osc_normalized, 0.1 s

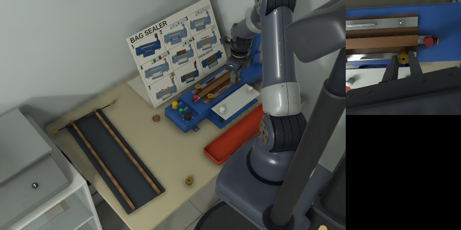R 408 -277 87, 0 0 -100, 15 -99 0, 24. Base. Camera -176 714 1185, 44 -47 -76, -73 -68 0

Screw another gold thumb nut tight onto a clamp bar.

[0.000, -0.002, 0.000, -0.001, 0.000, -0.339, 0.67, 0.000, 0.000, 0.000]
